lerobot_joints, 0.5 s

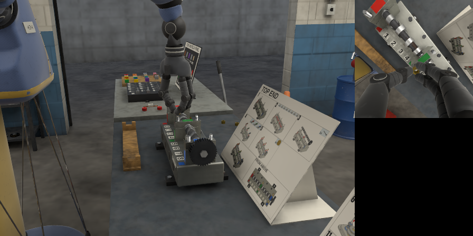R joints 119 46 -129 119 -66 9 -161, 670 -296 203, 1 1 -100, 75 -66 0, 4, tips 0 -13 176, 15 13 177, -15 13 177. Torso joints 743. Base. Camera 561 -1335 513, 10 94 -31, 99 -11 -2
{"j1.pos": 119.3, "j2.pos": 46.4, "j3.pos": -129.0, "j4.pos": 118.5, "j5.pos": -65.6, "j6.pos": 8.9, "j7.pos": -161.3, "grip.pos": 3, "thumb_x.pos": 0.0, "thumb_y.pos": -13.2, "thumb_z.pos": 175.7, "index_x.pos": 15.2, "index_y.pos": 13.4, "index_z.pos": 177.3, "middle_x.pos": -15.2, "middle_y.pos": 13.3, "middle_z.pos": 177.4, "t1.pos": 743.4, "forward.pos": 0.0, "left.pos": 0.0, "turn_left.pos": 0.0}

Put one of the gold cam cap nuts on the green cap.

{"j1.pos": 118.2, "j2.pos": 46.3, "j3.pos": -129.1, "j4.pos": 118.3, "j5.pos": -65.0, "j6.pos": 8.0, "j7.pos": -161.4, "grip.pos": 0, "thumb_x.pos": 0.0, "thumb_y.pos": -8.5, "thumb_z.pos": 173.7, "index_x.pos": 15.2, "index_y.pos": 9.6, "index_z.pos": 176.0, "middle_x.pos": -15.2, "middle_y.pos": 8.5, "middle_z.pos": 175.5, "t1.pos": 743.4, "forward.pos": 0.0, "left.pos": 0.0, "turn_left.pos": 0.0}
